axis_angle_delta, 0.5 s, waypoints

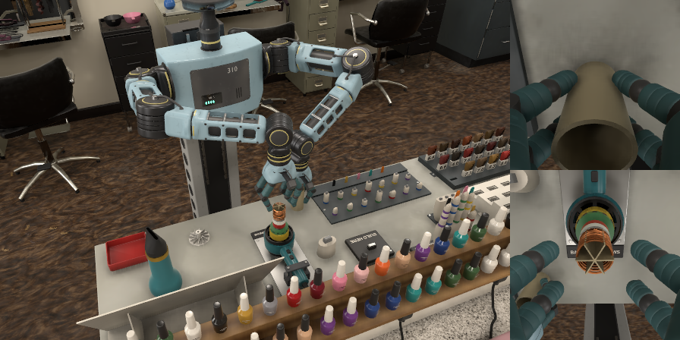R 515 -7 202, 0 0 -100, -10 -100 0, 53, tips 18 -35 131, 19 35 131, -19 35 131, -19 -35 131. L 377 137 38, 0 0 -100, -10 -100 0, 25, tips 19 20 130, 19 -21 131, -19 -21 130, -19 20 130. Base. Camera 1233 -399 929, -72 33 -61, 44 90 -4

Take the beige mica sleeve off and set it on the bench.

right position: 0.0 0.1 -8.1; gripper: 5.4; thumb: 0.0 0.0 0.0; index: 0.0 0.0 0.0; middle: 0.0 0.0 0.0; ring: 0.0 0.0 0.0
left position: 0.0 0.0 0.2; rotation: -0.88 0.43 0.22 0.1; gripper: 3.4; thumb: 0.0 0.6 0.0; index: 0.0 -0.6 0.0; middle: 0.0 -0.6 0.0; ring: 0.0 0.6 0.0
base: 0.0 0.0 0.0
